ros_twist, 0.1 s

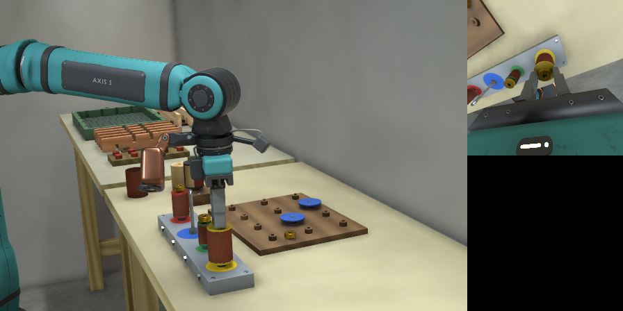R 516 -294 122, 0 0 -100, -6 -100 0, 31. Camera 338 -1430 517, 18 95 -24, 98 -19 -5

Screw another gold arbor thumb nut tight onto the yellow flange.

twist: {linear: {x: -0.004, y: -0.001, z: 0.003}, angular: {x: 0.02, y: 0.00, z: 2.05}}
gripper: {position: 0.037}
